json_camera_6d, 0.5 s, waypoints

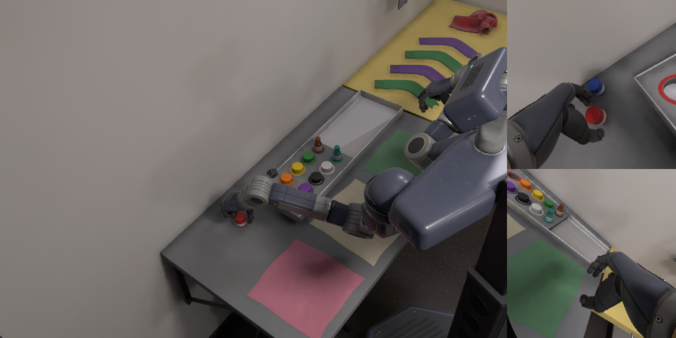R 597 -193 1796, 11 68 72, -78 -39 48, 46, tips 15 16 124, 24 77 125, 7 77 125, -10 40 66, -22 39 59. L -42 152 1759, 11 68 72, 81 35 -46, 57, tips 15 -11 125, 24 -83 125, 6 -83 126, -10 -40 66, -22 -39 59. Base. Camera 2207, -11 -68 -72
{"right": {"position": [0.597, -0.193, 1.796], "rotation": [-0.615, 0.617, -0.492, -0.782, -0.393, 0.484], "gripper": 0.046, "thumb": [0.015, 0.016, 0.124], "index": [0.024, 0.077, 0.125], "middle": [0.007, 0.077, 0.125], "ring": [-0.010, 0.040, 0.066], "little": [-0.022, 0.039, 0.059]}, "left": {"position": [-0.042, 0.152, 1.759], "rotation": [0.569, -0.640, 0.516, 0.815, 0.355, -0.458], "gripper": 0.057, "thumb": [0.015, -0.011, 0.125], "index": [0.024, -0.083, 0.125], "middle": [0.006, -0.083, 0.126], "ring": [-0.010, -0.040, 0.066], "little": [-0.022, -0.039, 0.059]}, "base": [0.000, 0.000, 0.000]}

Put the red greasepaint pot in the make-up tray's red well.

{"right": {"position": [0.597, -0.192, 1.796], "rotation": [-0.615, 0.617, -0.491, -0.782, -0.393, 0.484], "gripper": 0.047, "thumb": [0.015, 0.016, 0.124], "index": [0.024, 0.077, 0.125], "middle": [0.007, 0.077, 0.125], "ring": [-0.010, 0.040, 0.066], "little": [-0.021, 0.039, 0.058]}, "left": {"position": [-0.042, 0.153, 1.761], "rotation": [0.569, -0.639, 0.517, 0.815, 0.355, -0.458], "gripper": 0.048, "thumb": [0.015, -0.016, 0.125], "index": [0.024, -0.078, 0.125], "middle": [0.006, -0.078, 0.126], "ring": [-0.010, -0.041, 0.065], "little": [-0.022, -0.039, 0.059]}, "base": [0.000, 0.000, 0.000]}
